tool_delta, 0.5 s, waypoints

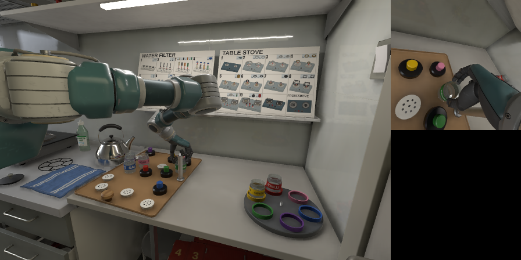R -68 377 833, 0 100 0, 90 0 45, 45, tips 15 15 125, 24 74 126, 6 75 126, -10 40 66, -22 39 59. Base. Camera 1303, 0 27 96, 100 0 0

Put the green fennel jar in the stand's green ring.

R496504483500500501483t501519496i499491498m500491497r500500495l501500497 B500500500
